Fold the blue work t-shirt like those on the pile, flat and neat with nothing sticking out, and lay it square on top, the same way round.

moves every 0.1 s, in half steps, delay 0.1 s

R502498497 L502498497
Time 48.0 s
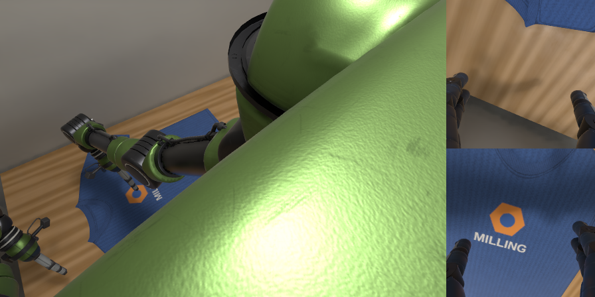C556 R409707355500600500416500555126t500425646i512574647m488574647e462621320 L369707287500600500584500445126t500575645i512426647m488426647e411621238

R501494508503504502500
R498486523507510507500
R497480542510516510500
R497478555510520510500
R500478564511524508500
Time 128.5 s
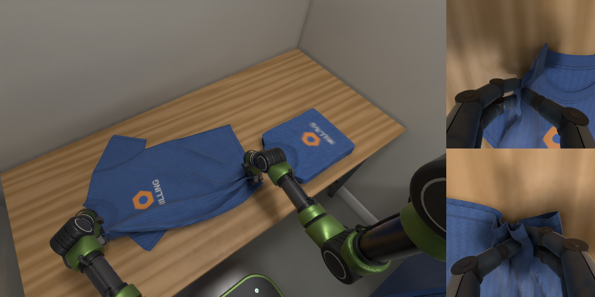C556 R531732371500600500558500419000t500494640i512511644m488512645e579663280 L400722307500600500462500593000t500507642i512491645m488492644e471660232

R497458515500496500500t500518490i500481491m500480491 L492482501
R493456520500496500500 L492480504
R492454524500494500500 L490478507
R492452529500494500500t500519490 L489474509
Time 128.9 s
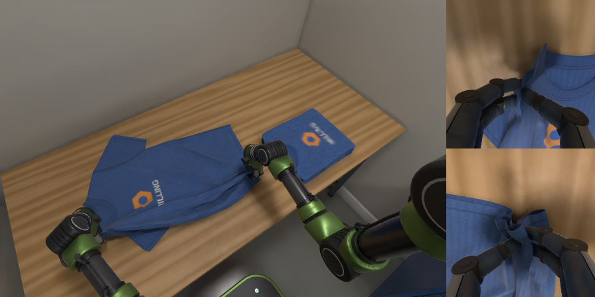C556 R530725374500600500560500420000t500494640i512510645m488512645e578663281 L399719307500600500462500593000t500507642i512491645m488492644e470659233

R489452532500494500500 L489470509
R487450538500494500500 L489468509
R485452541500494500500t500519489m500479490 L489468512
R484452543500494500500i500480491 L488466513
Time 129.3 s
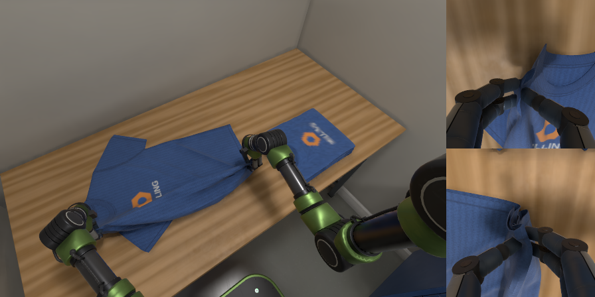C556 R528717379500600500563500422000t500494641i512511645m488512645e576662286 L397715309500600500462500593000t500507642i512491645m488492644e468659234

R485456541 L489466515
R485460541500496500500 L491468513
R486464539502496501500i500480490 L492470511
R488470533502496501500 L493474510
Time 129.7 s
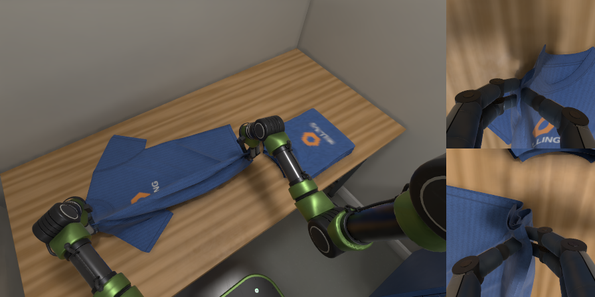C556 R525710386500600500565500424000t500494641i512510645m488511645e573661293 L395710312500600500462500593000t500507642i512491645m488492644e466658237

R492478521 L495480506
R496488509500498500500 L499490502
hold
R501498498
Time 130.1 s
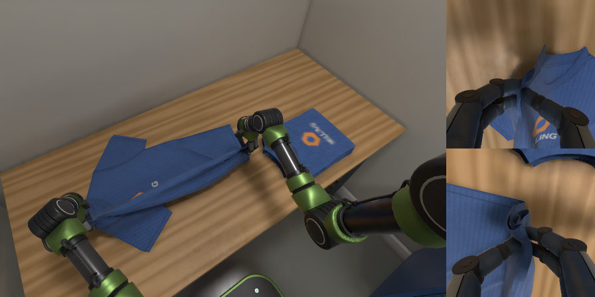C556 R524707390500600500566500425000t500494641i512510645m488511645e571660298 L394707313500600500462500593000t500507642i512491645m488492644e464657238

hold
hold
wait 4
R499490502 L499490502
R496480509 L496480505
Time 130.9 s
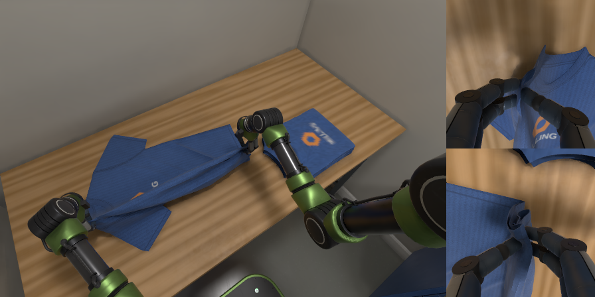C556 R524707390500600500566500425000t500494641i512510645m488511645e571660298 L394707313500600500462500593000t500507642i512491645m488492644e464657238

R492470514500498500500 L494470508
R490464520 L493466510
R489460522500496500500 L492462511
R488458523 L493458512
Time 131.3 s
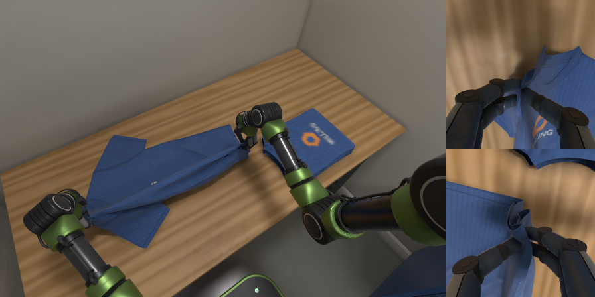C556 R522703393500600500567500426000t500494641i512510645m488511645e569660301 L393702315500600500462500593000t500507642i512491645m488492644e463656239

R487454525 L492454514
R487452525500498500500 L492450514
R486448527502496501500 L489448515
R484448528 L489448515
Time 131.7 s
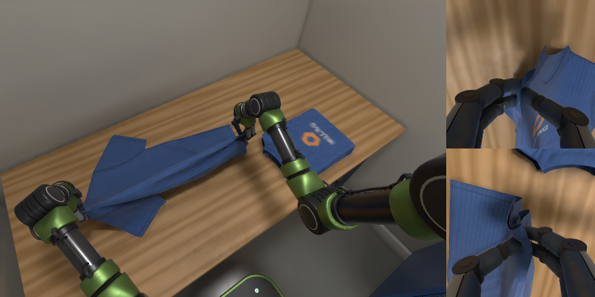C556 R520695397500600500568500427000t500494641i512510645m488511645e567658306 L391695317500600500462500593000t500507642i512491645m488492644e461655242

R484446528500496500500 L488446516
R483446530500496500500 L490446517
R484444528 L490446517
R484444528500496500500 L490446517
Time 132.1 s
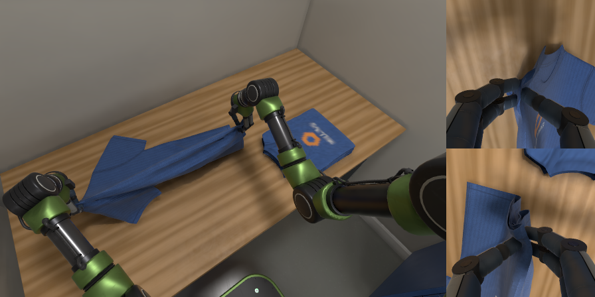C556 R517687402500600500570500428000t500494641i512510645m488511645e564655313 L389686320500600500462500593000t500507642i512491645m488492644e457652245

R484446528 L489446515
R484448528500496500500 L489448515
R486450527 L491450513
R488452526502496501500 L492454514
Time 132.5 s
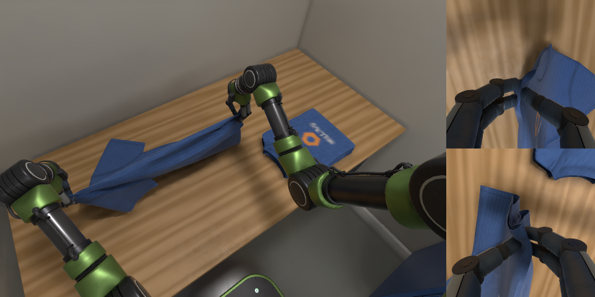C556 R514678407500600500571500429000t500494641i512510645m488511645e561651319 L387678323500600500462500593000t500507642i512491645m488492644e454650249

R489456522 L493456512
R490460520 L492460511500502500500
R491464519500498500500 L493464510
R492470514 L494470508
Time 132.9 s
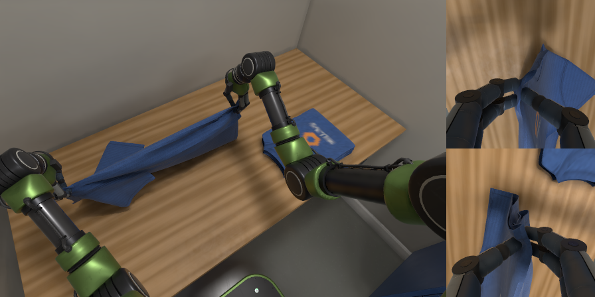C556 R512671411500600501572500430000t500494641i512510645m488511645e558648325 L386671326500600500463500593000t500507642i512491645m488492644e451647252

R496478509 L496480505
L500488500
L501494498
hold
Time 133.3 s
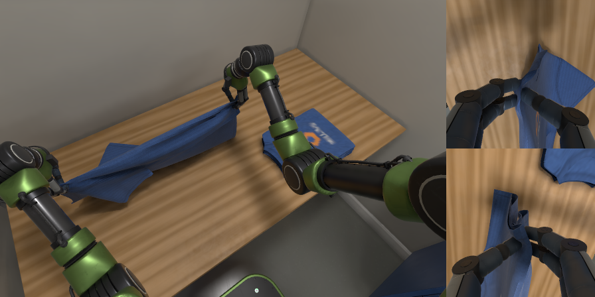C556 R511668413500600500572500431000t500494641i512510645m488511645e557646328 L385668327500600500463500593000t500507642i512491645m488492644e449645254

hold
hold
hold
hold
hold
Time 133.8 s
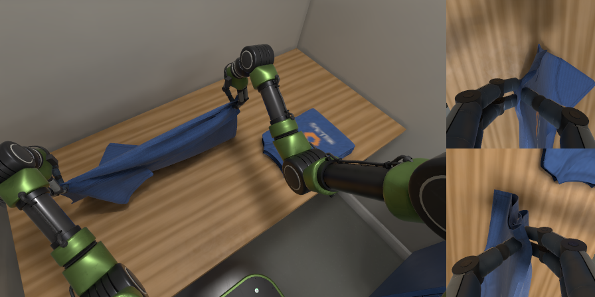C556 R511668413500600500572500431000t500494641i512510645m488511645e557646328 L385668327500600500463500593000t500507642i512491645m488492644e449645254

hold
hold
hold
hold
hold
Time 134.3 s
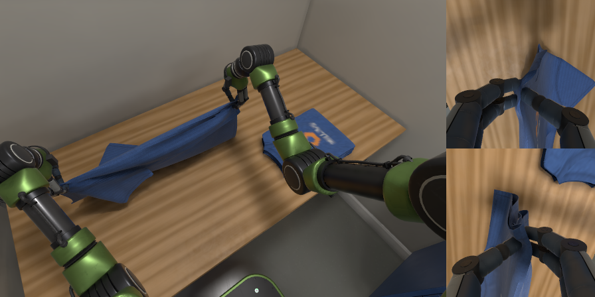C556 R511668413500600500572500431000t500494641i512510645m488511645e557646328 L385668327500600500463500593000t500507642i512491645m488492644e449645254

hold
R501506498 L498506503
R501514498 L494514508
R501520498 L492520511
R501522498 L492522511
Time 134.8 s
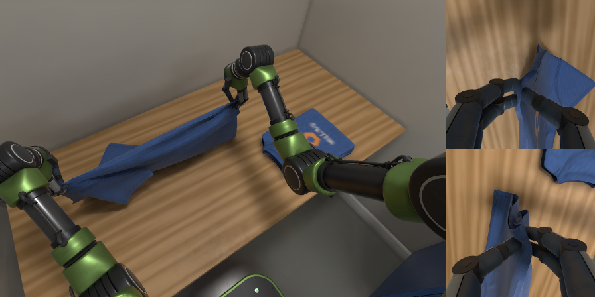C556 R511669413500600500572500431000t500494641i512510645m488511645e557646328 L385669327500600500463500593000t500507642i512491645m488492644e449645254

R501522498 L493522510
R501524498 L494524508
R501522498 L495522506
R501522498 L496524505
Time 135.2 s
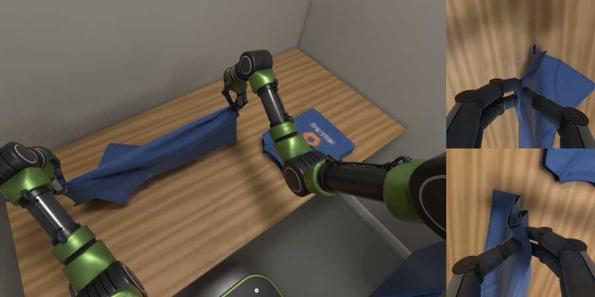C556 R511673413500600500572500431000t500494641i512510645m488511645e557647327 L383673330500600500463500593000t500507642i512491645m488492644e448644255

R502522497499498502500 L498522503
R501524498 L499522502
R503524500 L500522500
R501522498 L501520498
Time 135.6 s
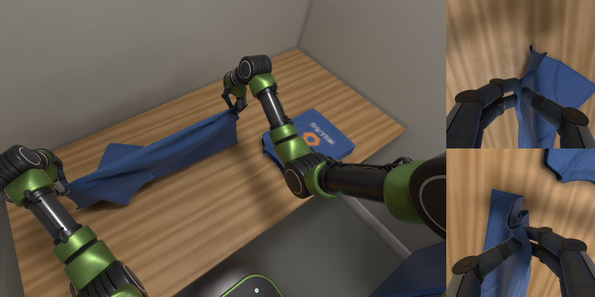C556 R511677413500600500573500431000t500494641i512510645m488511645e558647326 L382677331500600500463500593000t500507642i512491645m488492644e448644255

R502522497 L502520497
R504520495 L502518494
R506520492503500500500 L505518489500500503500
R509520487 L510516483
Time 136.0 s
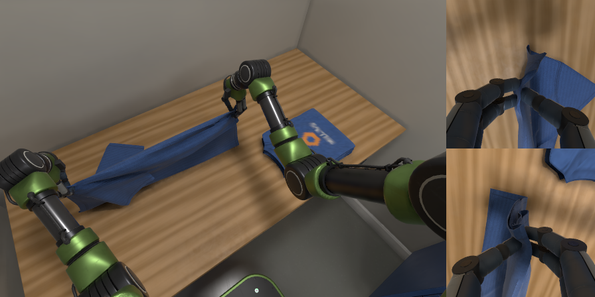C556 R511681413500600499573500432000t500494641i512510645m488511645e558648325 L382681331500600500463500593000t500507642i512491645m488492644e449645255

R513520482503500502500 L515516476
R515518479 L520516470503500502500
R518518476503500502500 L523516465
R519518474 L526516464503500502500
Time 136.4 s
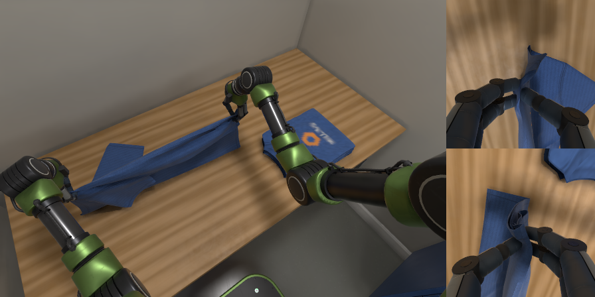C556 R512685411499600501573501432000t500494641i512510645m488511645e560650321 L384684328499600500463499593000t500507642i512491645m488492644e452648251

R517520473503500502500 L526516464503500502500
R518520476503500502500 L524518463
R518522476503500502500 L523518465504500501500
R516522477503500502500 L521520468
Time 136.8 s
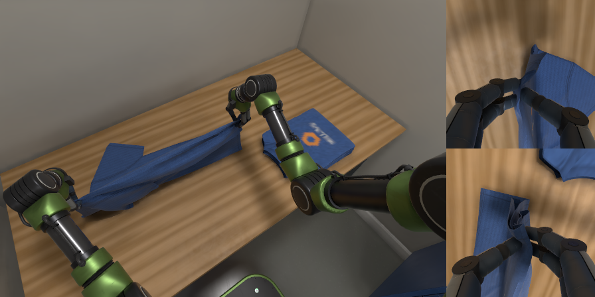C556 R515688407498600502573503431000t500494641i512510645m488511645e563653316 L388687322498600502463497593000t500507642i512491645m488492644e457652246

R515526476503500502500 L520522470503500502500
R515526476503500502500 L520522470503500502500
R516528477505500504500 L521524468503500502500
R516526477505500504500 L520524470503500502500
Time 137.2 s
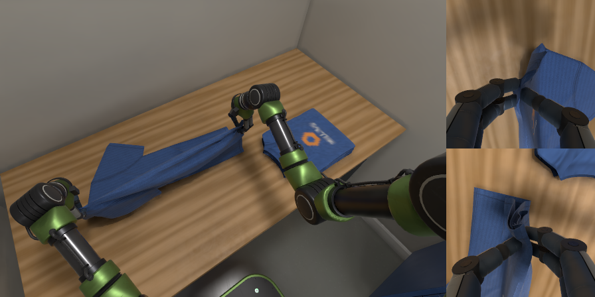C556 R518692403497600504573505432000t500494641i512510645m488511645e566656311 L392691317497600504463495593000t500507642i512491645m488492644e462656240

R516528477505500504500 L522526469503502502500
R516526477505500504500 L520524473505502504500
R512518484 L515516479
R507510490
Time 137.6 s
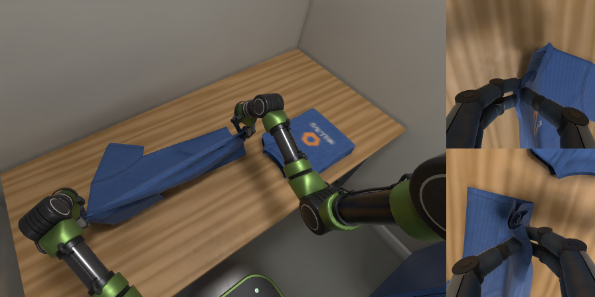C556 R520697400495600507573508432000t500494641i512510645m488511645e568658305 L395695312495600506464492593000t500507642i512491645m488492644e467658235

hold
hold
hold
L501500498
